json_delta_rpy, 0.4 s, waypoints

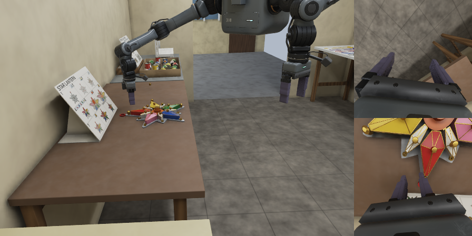R 548 -358 69, 0 0 -100, 36 93 0, 32. L 300 450 244, 0 0 -100, 100 0 0, 94. Base. Camera 1136 923 545, -53 -75 -39, -81 58 -4

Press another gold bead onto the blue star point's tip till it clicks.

{"right": {"position": {"x": -95.2, "y": -49.1, "z": -0.3}, "rotation": {"roll": 0.1, "pitch": 0.3, "yaw": 38.5}}, "left": {"position": {"x": 0.0, "y": 0.1, "z": 0.1}, "rotation": {"roll": 0.1, "pitch": 0.0, "yaw": 0.0}}, "base": {"forward": 0.0, "left": 0.1, "turn_left": 0.0}}
